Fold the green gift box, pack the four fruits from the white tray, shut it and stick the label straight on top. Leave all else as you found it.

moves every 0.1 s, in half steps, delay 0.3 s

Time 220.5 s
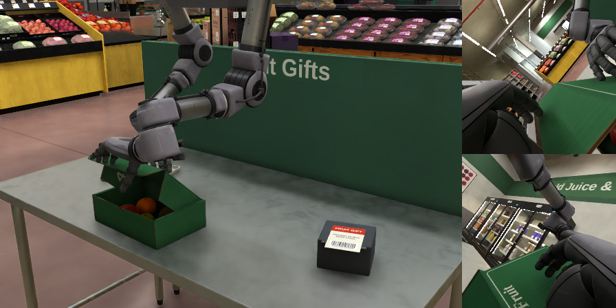C518 R452625593521570432507429430080t515499624i525594625m505595625r485596621l461596606e469550687 L427608550452583527547550427080t515501624i525406626m505405625r485405622l463408608e507559576

R501514502r500497501 L503544501
R501514502 L505544507
R500512500r500496501 L511544511
R501510502 L515538515
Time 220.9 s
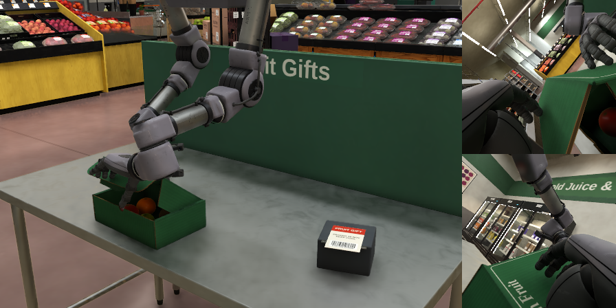C518 R452628592521570432507429430080t515499624i525594625m505595625r485597621l462595607e467551685 L427618549452583527547551428080t515501624i525406626m505405625r485405622l463408608e505558573

R501510502 L518532518i500499500
R501510502r500495500 L521528524
R503510501 L520526522
R503512501 L515522515
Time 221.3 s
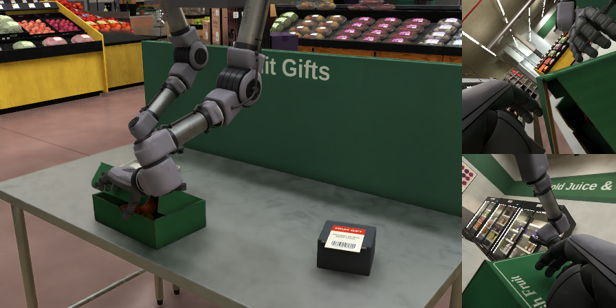C518 R452630592521570432507429430080t515499624i525594625m505595625r485597622l462594607e466552684 L428626551451583527547551428080t515501624i525406626m505405625r485405622l463408608e505558572

R500514500r501494500 L510520509
R501516502 L508520508
R501518502 L507520506i500498499
R501518502r501492501 L503516503
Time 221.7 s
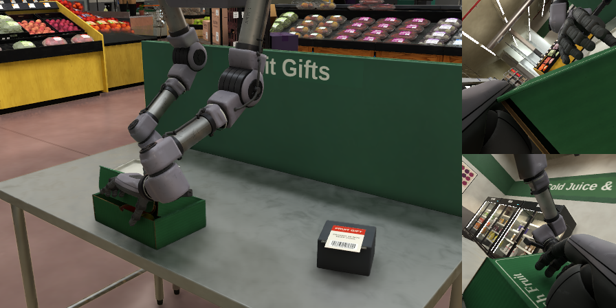C518 R452632592521570431507429430080t515499624i525594625m505595625r485597621l462594607e465553684 L430631553452583526547550428080t515501624i525406626m505405625r485405622l463408608e505558572

R500516500r501490502l500499501 L496510495
R502514499t498499500r501489502 L484500483
R502514499r501487502 L476488469
R502514499r501487502 L481482458
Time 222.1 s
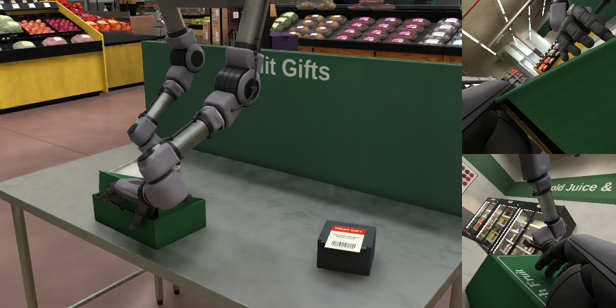C518 R452634593521569431508429431080t516499624i525594625m505595625r484599620l462595607e463554683 L430634553452584527548551428080t515501624i525406625m505405625r485405622l463408608e502556568

R500514500t498500500r501487501 L496482458i500501500
R503516501r501486501 L514484462i500501501
R503518501 L522484463
R503520501r501485501 L524484464
